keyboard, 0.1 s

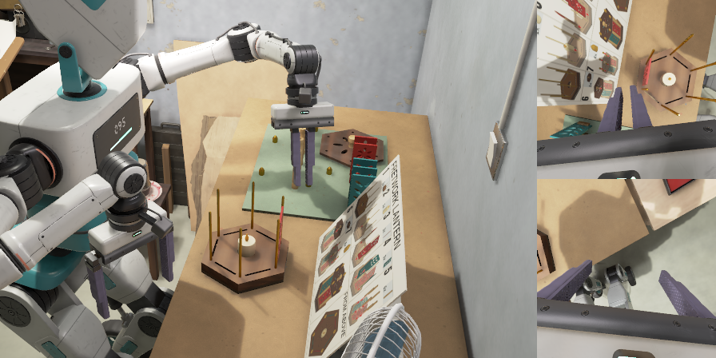R -211 800 795, 0 100 0, -71 0 -70, 128. L 106 741 1090, 6 94 -34, -99 1 -17, 15. Base. Camera 948, 2 56 83, 100 -4 0

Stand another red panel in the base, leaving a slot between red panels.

L> d14 f1 w19 q5 l1
